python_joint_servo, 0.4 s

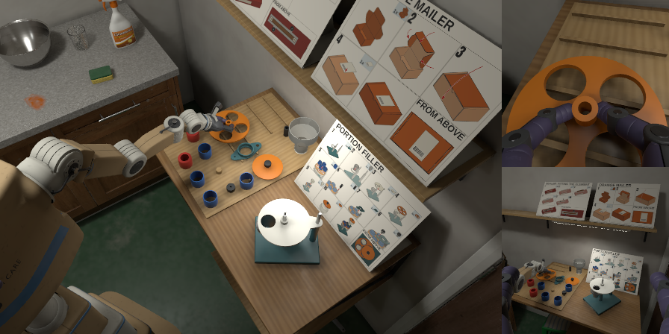R joints 81 42 -28 138 -51 4 -149, 284 -24 603, 18 98 -7, 98 -18 1, 126, tips 0 -74 146, 0 74 147. L joints -3 35 74 52 -11 -36 104, 127 896 59, 19 72 -67, 97 -26 0, 17, tips 0 17 145, 0 -17 146. Torso joints 680. Base. Camera 704 -8 1289, -27 51 -82, 89 46 0
right.servo_j([1.407, 0.732, -0.487, 2.409, -0.888, 0.075, -2.601])
right.gripper.move(0.126)
right.move_thumb(0.000, -0.074, 0.146)
right.move_index(0.000, 0.074, 0.147)
left.servo_j([-0.046, 0.610, 1.297, 0.907, -0.196, -0.629, 1.818])
left.gripper.move(0.017)
left.move_thumb(0.000, 0.017, 0.145)
left.move_index(0.000, -0.017, 0.146)
torso.move(0.680)
base.move(0.000, 0.000, 0.000)

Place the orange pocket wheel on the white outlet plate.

right.servo_j([1.403, 0.732, -0.488, 2.410, -0.888, 0.074, -2.604])
left.servo_j([-0.025, 0.513, 1.239, 1.309, -0.266, -0.939, 1.895])
left.gripper.move(0.002)
left.move_thumb(0.000, -0.008, 0.132)
left.move_index(0.000, 0.020, 0.125)
